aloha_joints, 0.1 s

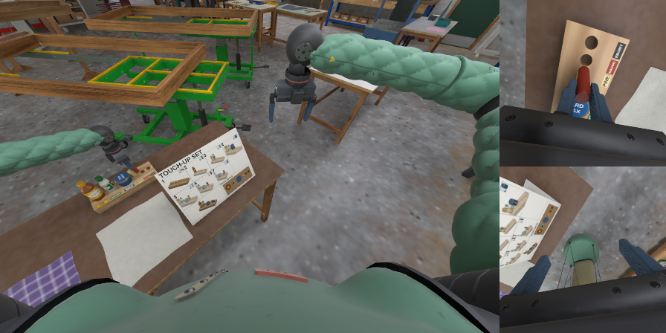R joints 88 50 -80 125 -86 98 -105, 621 -160 1289, 0 0 -100, 0 -100 0, 110. L joints 74 72 -99 94 83 -65 -22, 706 595 956, 1 -1 -100, -72 -70 0, 21. Torso joints 887. Base. Head -3 52. Camera 139 -2 1639, 61 -3 -79, -5 -100 0
[1.286, 1.256, -1.720, 1.638, 1.448, -1.142, -0.388, 0.19, 1.540, 0.865, -1.394, 2.178, -1.506, 1.707, -1.827, 1.00, 0.887, 0.000, 0.000, 0.000, -0.049, 0.899]

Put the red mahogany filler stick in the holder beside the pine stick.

[1.292, 1.258, -1.741, 1.634, 1.446, -1.134, -0.390, 0.15, 1.540, 0.864, -1.394, 2.179, -1.507, 1.707, -1.825, 1.00, 0.888, 0.000, 0.000, 0.000, -0.048, 0.899]
